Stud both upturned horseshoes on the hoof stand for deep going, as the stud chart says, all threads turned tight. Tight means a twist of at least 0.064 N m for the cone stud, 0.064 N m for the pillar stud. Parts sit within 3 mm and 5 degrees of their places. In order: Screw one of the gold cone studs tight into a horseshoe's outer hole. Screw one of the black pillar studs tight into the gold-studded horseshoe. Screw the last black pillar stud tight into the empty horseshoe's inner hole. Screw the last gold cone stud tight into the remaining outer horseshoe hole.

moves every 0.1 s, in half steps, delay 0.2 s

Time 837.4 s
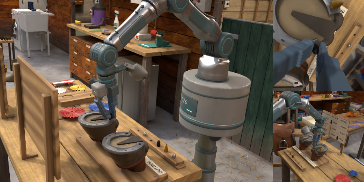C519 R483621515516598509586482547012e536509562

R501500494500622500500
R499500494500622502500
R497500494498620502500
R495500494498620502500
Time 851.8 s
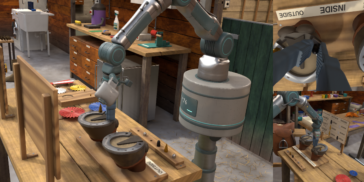C519 R481622512501600500495500400013e540503564

R494496505500622502500
R497496506502620502500
R497496508502620502500
R499496508502622502500
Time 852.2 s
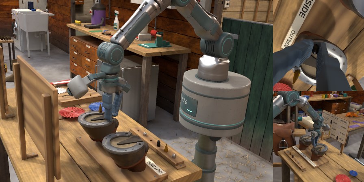C519 R480622513500600499420500440013e539503564

R501496508502618500500
R501496508502598500500
R503496506500572500510
R500496504500540500500
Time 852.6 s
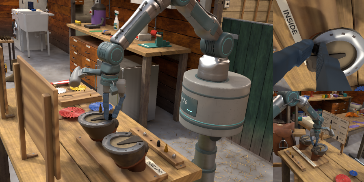C519 R479622514500600500401500516012e539503565

R498496504
hold
hold
hold
